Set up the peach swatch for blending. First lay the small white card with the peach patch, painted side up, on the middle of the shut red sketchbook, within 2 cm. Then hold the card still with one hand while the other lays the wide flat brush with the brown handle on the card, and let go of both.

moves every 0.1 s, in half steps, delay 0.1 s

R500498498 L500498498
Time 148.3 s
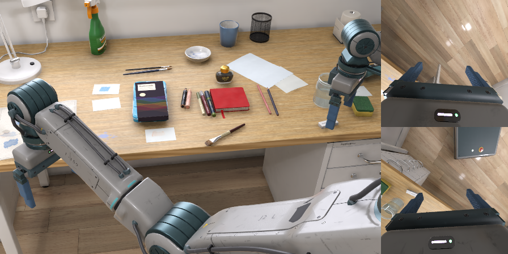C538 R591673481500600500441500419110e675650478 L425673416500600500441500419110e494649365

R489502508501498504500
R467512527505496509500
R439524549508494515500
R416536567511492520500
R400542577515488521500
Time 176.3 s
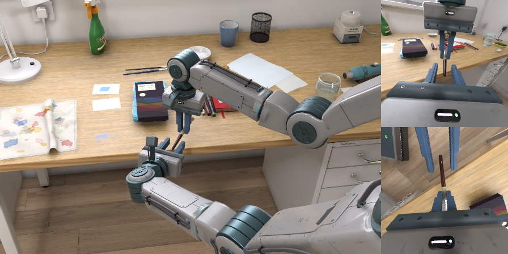C538 R492706505500600500406500534010e567657454 L486705491533517593594500467034e524662375

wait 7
L501496496
L501494496
hold
L501494496
R502498498 L501494496
hold
hold
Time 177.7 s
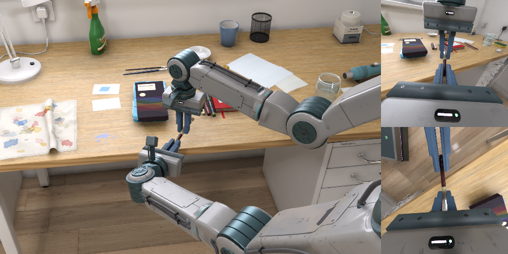C538 R491706505500600499406500534010e567657454 L486704491533517593594500467007e524663375

R502498498502500500520
hold
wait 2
R500494498
R500474500
R505452507500498500514
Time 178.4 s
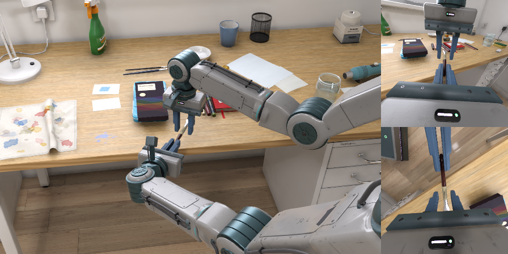C538 R492706505500600500406500534030e567657454 L486704491533517593594500467007e524663375

R518448537506492499500
R539462573511486498513
R552480602514482498500
R558492617516480499507
R559500621518478499500
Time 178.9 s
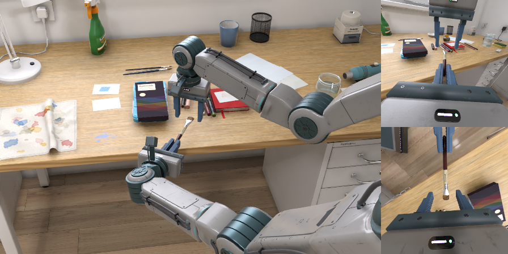C538 R495699512500600504404499529057e569656459 L486704490533517593594500467007e524663375

R559504621519476497500
R559508621521476497500
R559510621521476497500
R560514619520478499500
R560518619520478499503
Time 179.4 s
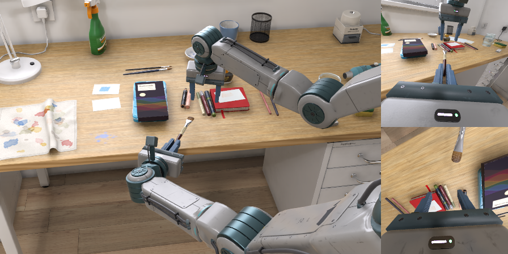C538 R508701540500598518401498511064e577654471 L486704491533517593594500467007e524663375

R560518619520476499500
R558518619520476499500
R558518617518478499500
R555520612518480499500
R547522595514484498500
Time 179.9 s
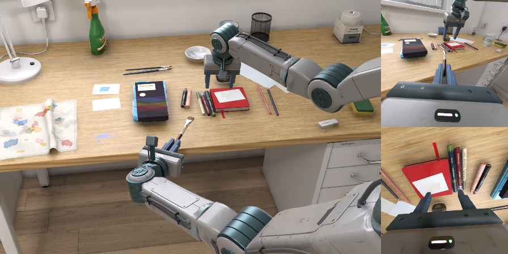C538 R521705565497595531400499494067e584649481 L486704491533517593594500467007e524663375

R537520571510490500500
R524514542
hold
hold
hold
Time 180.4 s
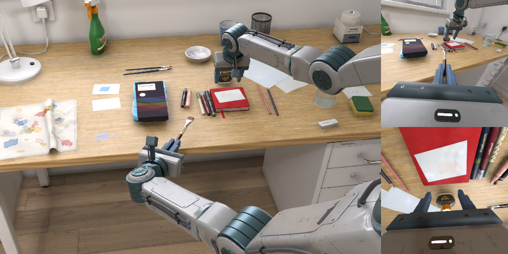C538 R528710580495593536401500487067e585642488 L486704491533517593594500467007e524663375

hold
R503508496
R503522496
R501532496
R501532494
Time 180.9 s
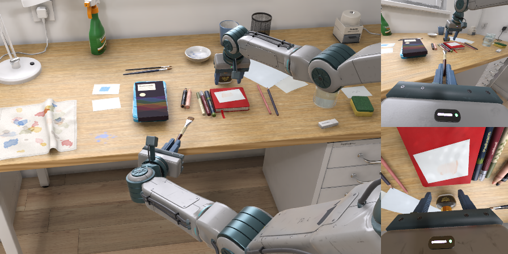C538 R528713580495593537401500487067e584641489 L486704491533517593594500467007e524663375

R502520486
R506506475498500500500
R510500461494500499500
R512496451488498498500
R516498440482498497500
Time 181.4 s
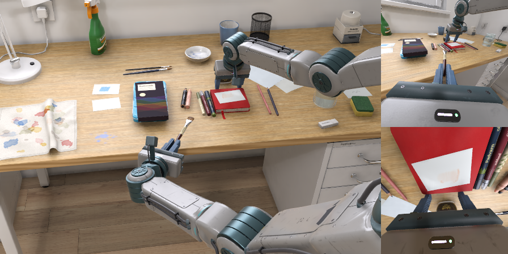C538 R529716577495594535401500487067e585643487 L486704491533517593594500467007e524663375

R517500430478496496500
R518500424476496496500
R520500424476498496500
R525500431478512496500
R528500440482526497500
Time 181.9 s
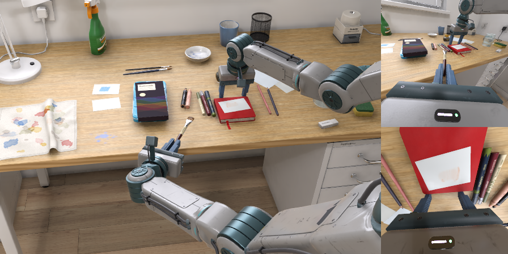C538 R532717563497598520401500485067e591652483 L486704491533517593594500467007e524663375

R529498446484540499500
R529498448486546500500
R527498448488548502500
R525498447488548502500
R521496445488548502500
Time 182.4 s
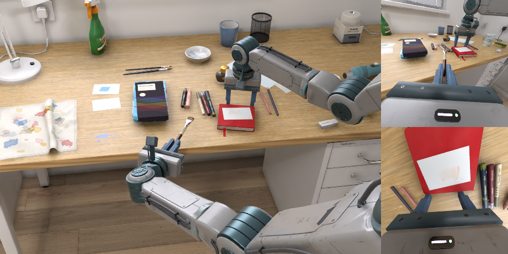C538 R538717552501600510401500514067e597658479 L486704491533517593594500467007e524663375

R517496444488548502500
R511498443487548504500
R507498442489548504500
R503498442493550503500
R499496441496550501500
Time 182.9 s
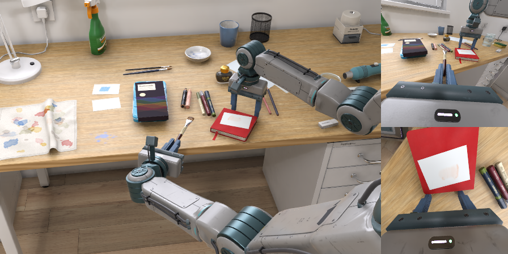C538 R540717540500600501412500547067e603663475 L486704491533517593594500467007e524663375

R495496441498550500500
R491496442500550500500
R487498441500550500500
R485498443500550500500
R481498444500550500500
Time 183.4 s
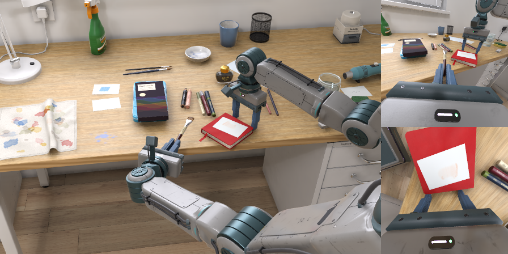C538 R539717529500600500435500576067e605669468 L486704491533517593594500467007e524663375

R476496446500550500500
R472496449500550500500
R470496450500550500500
R465496454500550500500
R462496457500548500500
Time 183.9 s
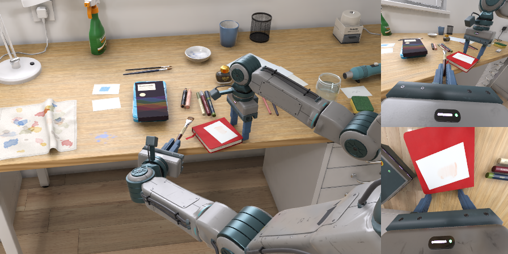C538 R533717519500600500466500594067e603672461 L486704491533517593594500467007e524663375

R455496466500534500500
R447498475500520500500
R442498482
R441498486
R441496488
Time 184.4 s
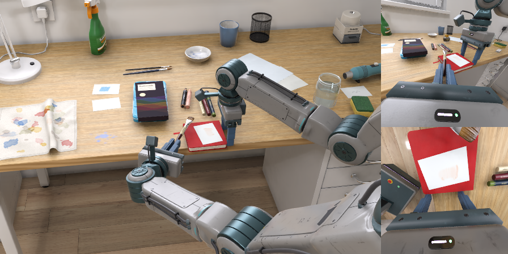C538 R523717513501600500485500599067e594672457 L486704491533517593594500467007e524663375

R445496489
R451496490
R461496492
R475496494
hold
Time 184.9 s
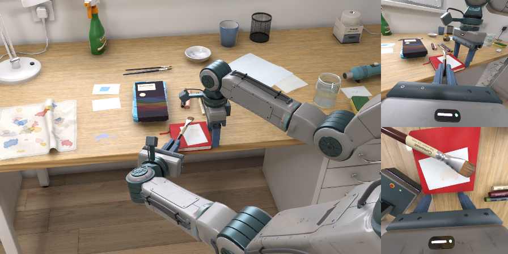C538 R513717511501600500485500599067e585668456 L486704491533517593594500467007e524663375

hold
hold
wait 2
R504476499500500500497
R501456496
R476454484500500500460
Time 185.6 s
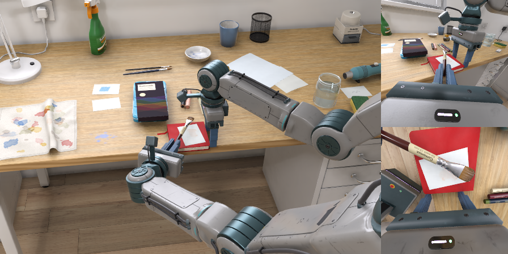C538 R512717511500600500485500599067e583667456 L486704491533517593594500467007e524663375

R448470471500500500460
R442492468500500500460
R455506477502500500465
R476514486
R491514494
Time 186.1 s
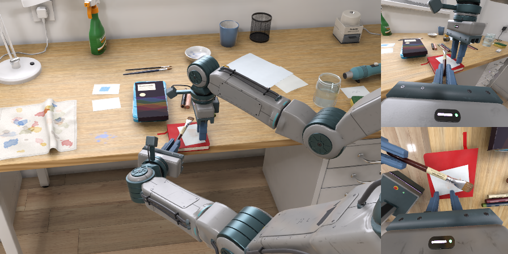C538 R504712507501600500485500599027e577664454 L486704491533517593594500467007e524663375

hold
hold
hold
hold
hold
hold
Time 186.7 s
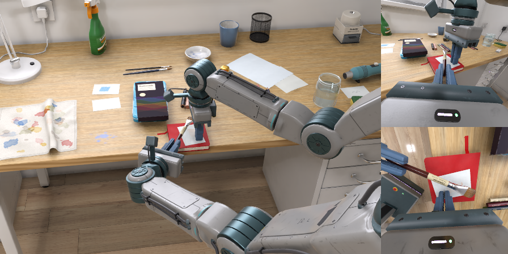C538 R503714507500600500485500599003e576664453 L486704491533517593594500467007e524663375

L513506510500498500500
L522516524498496500500
L527524531498494502500
L525528530
L517526521
L510520512500498500519
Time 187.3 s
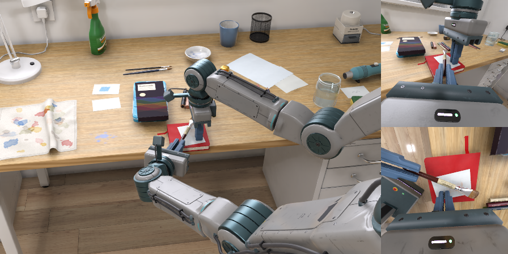C538 R503714507500600500485500599003e576664453 L490708495531518593595500469007e524661378

L504512501
hold
hold
hold
hold
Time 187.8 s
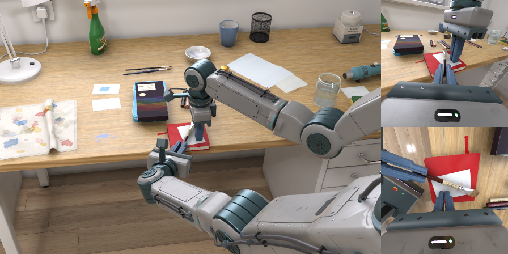C538 R503714507500600500485500599003e576664453 L491711497530518594595500470007e522658381

hold
hold
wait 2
R500480498 L496492477
R496462497500500500514 L487484453500500500507
R467454493 L478474422
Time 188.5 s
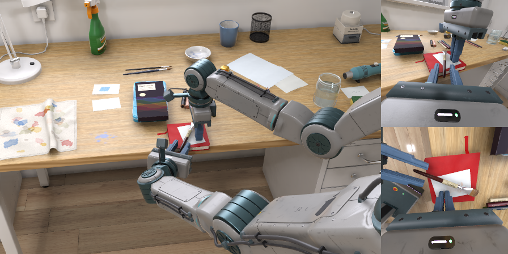C538 R503714507500600500485500599003e576664453 L491711496530518594595500470026e523658380

R433462487500500500531 L474464400500500500515
R405478485 L470462388
R393488485500500500540 L466462383500500500509
R393500485500500500519 L464460383
R405506487 L466460383502500500508
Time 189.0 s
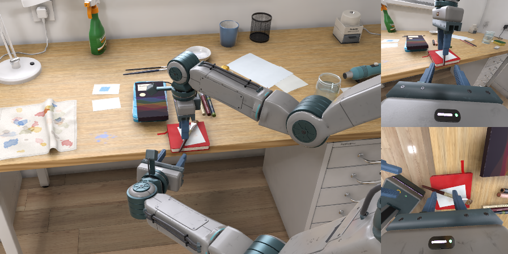C538 R489708505500600500485500599046e564654455 L485705477529519594595500470049e532672364

R437518490 L468460383
R467526493 L469462390502502500503
R491524494 L475466407
L479472430
R502504498 L489484456
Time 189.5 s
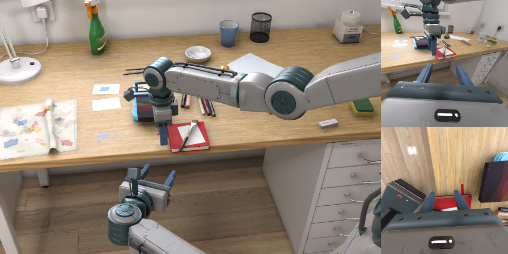C538 R476712504501600500485500599047e552639458 L477698454529519594595500470060e533679347

L495490479
hold
hold
hold
hold
hold
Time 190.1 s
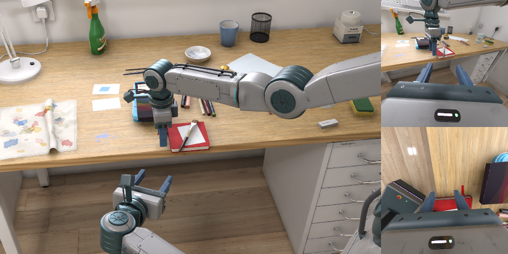C538 R476713504500600500485500599047e552639458 L476696449530518594595500470060e532680343

R506496499 L502500500
hold
hold
hold
hold
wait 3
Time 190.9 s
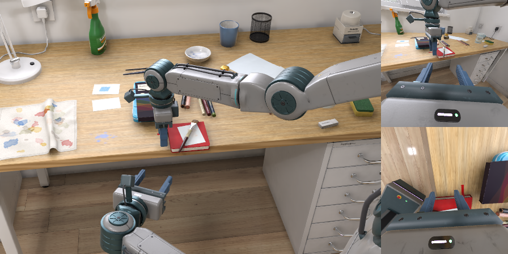C538 R476713504500600500485500599047e553640458 L476696449530518594595500469060e532680343

hold
hold
hold
hold
hold
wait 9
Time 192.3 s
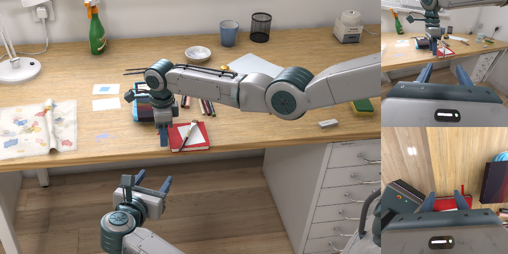C538 R476713504500600500485500599047e553639458 L476696449530518594595500469060e532680343

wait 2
R504506499
R506516499
R506522499
R506520499
R512512500
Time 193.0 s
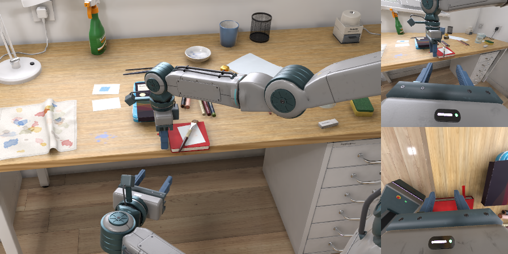C538 R477716504501600500485500599047e552639459 L476696449530518594595500469060e532680343

R520504501
R526500502
R530498503
R534496503
R538498504
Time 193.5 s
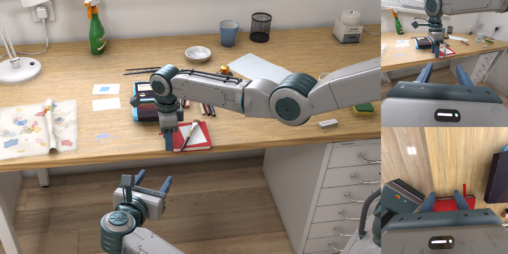C538 R480717504500600500485500599047e556643458 L476696449530518594595500469060e532680343

R546498503
R552498506
R556498507
R558496505500498500500
R559498501500492500500
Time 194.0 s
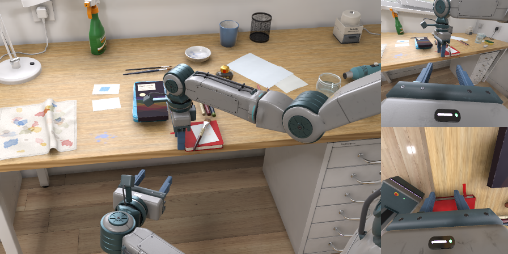C538 R490717506500600500485500599047e564654455 L476696449530518594595500469060e532680343

R559498499500484500500
R560498494500472500500
R558498489500462500500
R558498489500456500500
R560498494500452500500
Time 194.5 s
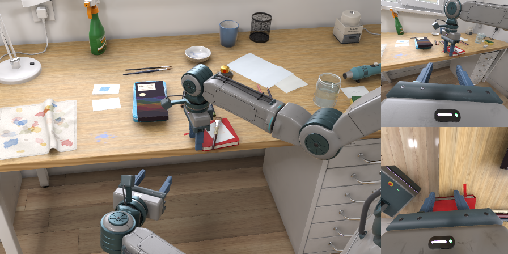C538 R502717505500600500468500595047e575663452 L476696449530518594595500469060e532680343

R559498497500452498500
R559498501500452498500
R558498503500452498500
R560498508500452500500
R559496512500452500500
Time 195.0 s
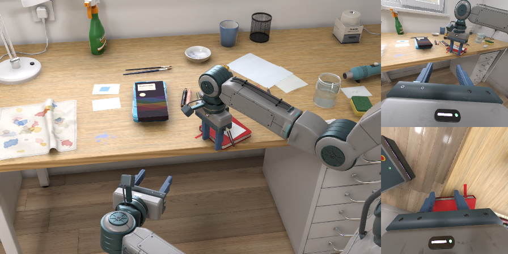C538 R514717505500600500438500578047e585670450 L476696449530518594595500469060e532680343

R556496515500452500500
R553496521500452500500
R553498523500452500500
R552498529500452500500
R550498530500452500500
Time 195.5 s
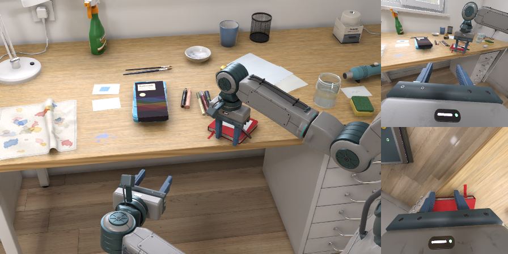C538 R525717509500600500415499552047e595674453 L476696449530518594595500469060e532680343

R547498534500452500500
R543498535500452500500
R542498539500452498500
R540498543500452498500
R535496544500452500500
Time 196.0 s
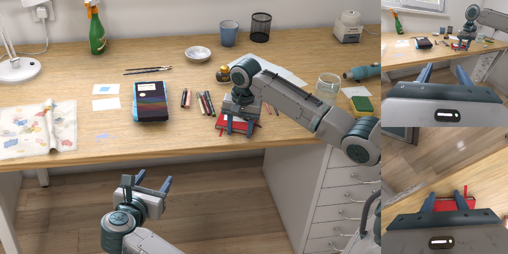C538 R534717516500600500402500520047e603674458 L476696449530518594595500469060e532680343

R531496548500452500500
R522496550500460500500
R514496553500468500500
R503496557
R495496558
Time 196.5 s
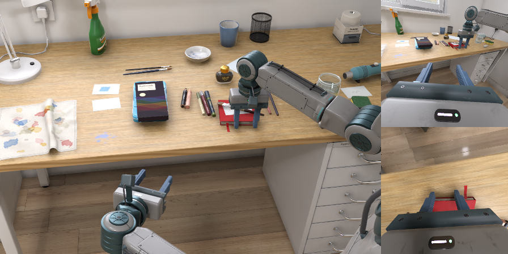C538 R539717527500600500400500490047e607671466 L476696449530518594595500469060e532680343

R489496557
R489496557
R490496551
R493496543502498500500
R499496532502492500500
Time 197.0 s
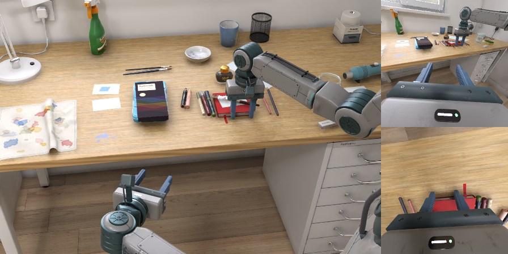C538 R537717538500600500401500488047e602664474 L476696449530518594595500470060e532680343

R504496525502488500500
R506498515500490500500
R505498507500494500500
hold
hold
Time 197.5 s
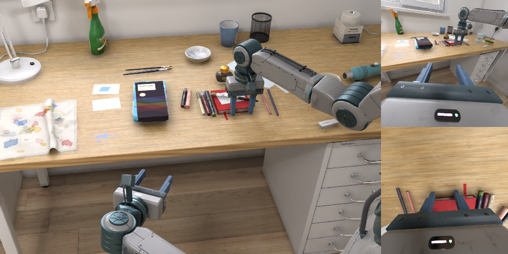C538 R538717543500600500402500482047e600661477 L476696449530518594595500469060e532680343

hold
hold
R500496498
R498496498
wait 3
R502496488502500500460
R501494480504500501460
R492494476506500501460
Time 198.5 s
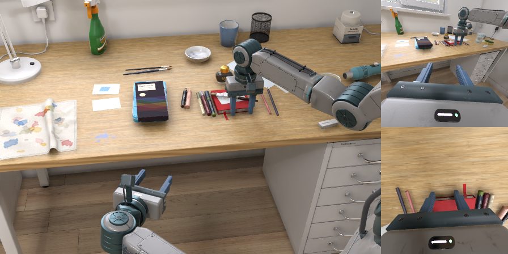C538 R537717543500600500402500482047e600662476 L476696449530518594595500469060e532680343

R479494480508500501500
R466496482506500501463
R460496487
R455496491
R457498493
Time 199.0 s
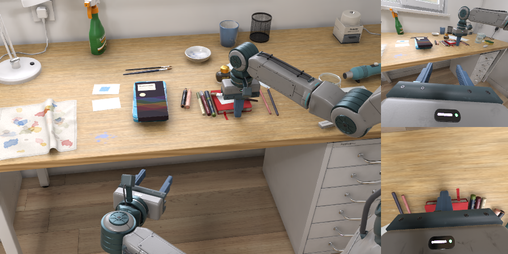C538 R533717539499600504402500482000e598663473 L476696449530518594595500470060e532680343

R462498494
R471500493
R481502495
R490502496
R498504498
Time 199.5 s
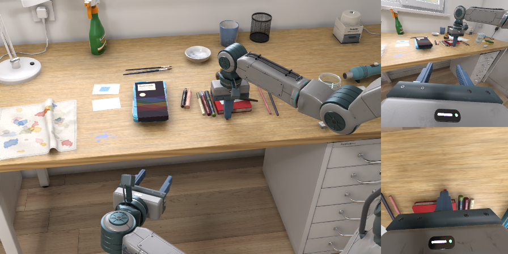C538 R526717538499600504402500482000e591661472 L476696449530518594595500469060e532680343

hold
R502500498
R503500496
hold
R503500494
hold
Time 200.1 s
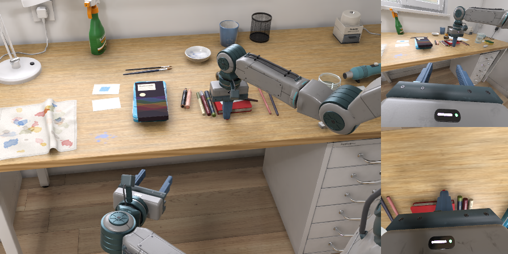C538 R525718538499600504402500482000e591661472 L476696449530518594595500469060e532680343

hold
R503496496
R503488496
R503476494
R501466494
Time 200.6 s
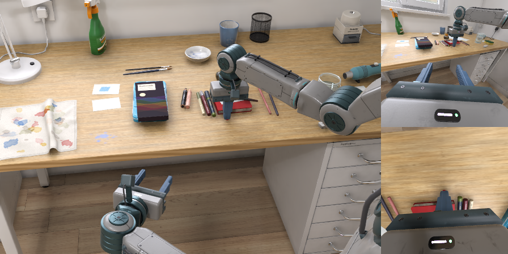C538 R525718538499600504402500482000e591661472 L476696449530518594595500469060e532680343

R501472494
R501482496
hold
hold
hold
R505478481500500500510
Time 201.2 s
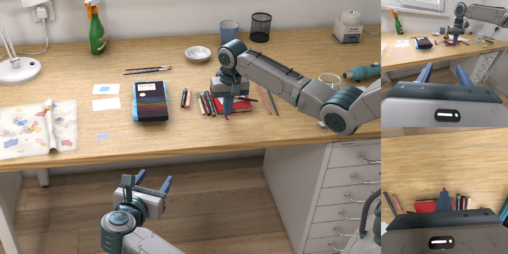C538 R525714537499600504402500482000e591661472 L476696449530518594595500469060e532680343

R508458461500500500522
R511434435
R513420417500500500540
R515414405500500500540
R516416403498500500540
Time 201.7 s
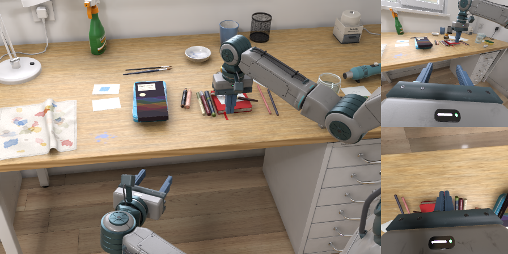C538 R527705529499600505402500482012e595666468 L476696449530518594595500469060e532680343

R514428415498500500526
R513444433
R509466459
hold
R501492492
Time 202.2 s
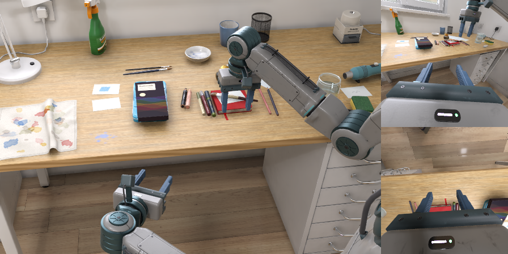C538 R529692513499600504402499482060e597671460 L476696449530518594595500469060e532680343

R501496496
hold
hold
hold
hold
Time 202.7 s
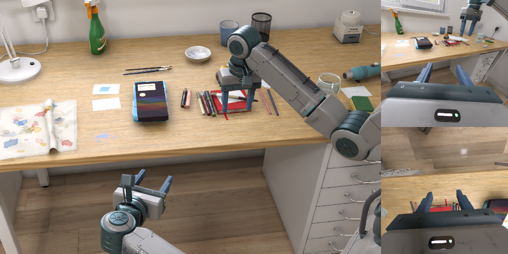C538 R529691512499600504402500482060e597671460 L476696449530518594595500469060e532680343

hold
hold
hold
hold
hold
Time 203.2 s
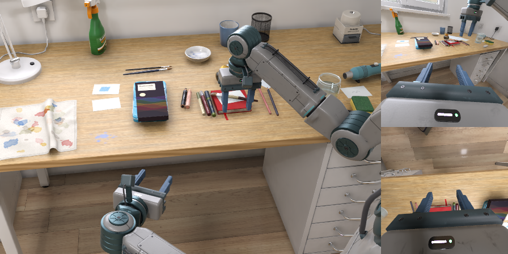C538 R529691512499600504402500482060e597671460 L476696449530518594595500469060e532680343

done
